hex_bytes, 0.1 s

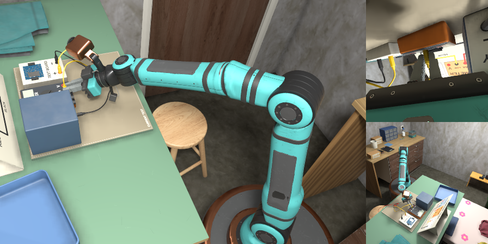R -271 916 856, -90 44 -5, 6 0 -100, 10. Camera 986, 11 77 63, 99 -14 0

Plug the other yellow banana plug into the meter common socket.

800800800809805800CBC
